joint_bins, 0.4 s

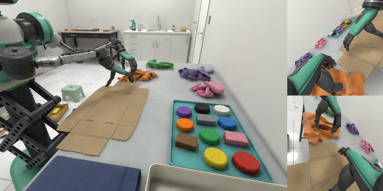R joints 81 -1 -84 63 60 -55 23, 563 170 865, -2 -2 -100, 71 70 -3, 96, tips 15 -30 112, 21 124 112, 4 124 114, -13 125 109, -29 119 90. L joints 27 41 1 92 64 -72 -21, 566 345 891, 9 -16 -98, -91 40 -14, 58, tips 15 -10 125, 21 -83 125, 4 -83 125, -12 -83 122, -28 -85 110. Torso joints 242. Base. Camera 879 -609 1228, -18 86 -47, 98 21 0

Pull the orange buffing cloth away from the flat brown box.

128 128 128 128 128 128 128 255 128 128 128 128 128 128 128 128 128 128 128 128 128 128 128 156 129 99 125 79 109 178 155 128 128 128 128 128 128 128 128 128 128 128 128 128 128 128 128 128 128 128
